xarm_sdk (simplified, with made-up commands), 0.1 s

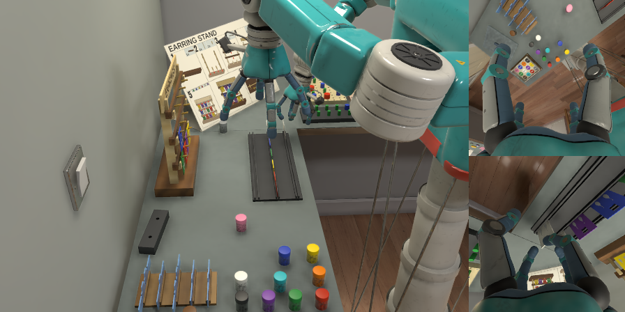R 290 -482 88, 21 -2 -98, 96 -15 21, 72, tips 0 -58 123, 1 0 119, 0 28 123, -30 0 123. L 456 120 428, 0 0 -100, 1 -100 0, 126, tips 0 73 123, 73 0 123, 0 -73 123, -73 0 123. Base. Camera 559 861 812, -5 -84 -54, -100 8 -3
right.set_servo_cartesian([289.7, -482.0, 88.3, 167.7, -0.7, 81.0])
right.set_gripper_position(487)
right.move_thumb(0.0, -57.6, 123.4)
right.move_index(0.8, 0.0, 118.9)
right.move_middle(0.0, 28.1, 123.1)
right.move_ring(-29.9, 0.0, 123.0)
left.set_servo_cartesian([456.2, 119.7, 428.1, 180.0, 0.1, 0.8])
left.set_gripper_position(850)
left.move_thumb(0.0, 72.7, 123.1)
left.move_index(72.8, 0.0, 123.1)
left.move_middle(0.0, -72.8, 123.1)
left.move_ring(-72.8, 0.0, 123.1)
base.move(0.0, 0.0, 0.0)

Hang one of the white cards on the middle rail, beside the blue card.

right.set_servo_cartesian([291.9, -482.6, 85.0, 169.3, -0.4, 81.0])
right.set_gripper_position(490)
right.move_thumb(0.0, -57.4, 123.1)
right.move_index(0.9, 0.0, 119.4)
right.move_middle(0.0, 28.4, 123.2)
right.move_ring(-30.0, 0.0, 123.0)
left.set_servo_cartesian([456.4, 119.8, 428.0, 180.0, 0.1, 0.8])
